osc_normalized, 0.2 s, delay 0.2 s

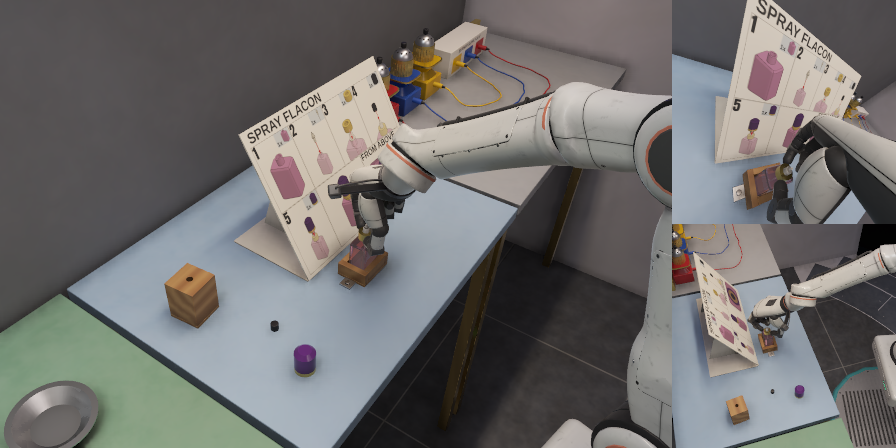R 630 -107 77, 0 0 -100, 87 -50 0, 17, tips 24 38 154, 25 91 156, 9 63 99, -14 58 89, -31 58 80. Camera 48 522 800, 56 -53 -63, -67 -74 2

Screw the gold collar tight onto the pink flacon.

[0.001, 0.002, 0.031, 0.000, 0.000, 0.000, 0.79, 0.000, 0.008, 0.000, 0.000, 0.000, 0.000, 0.000, 0.000, 0.000, 0.000, -0.001, 0.008, 0.000, -0.003, 0.008]
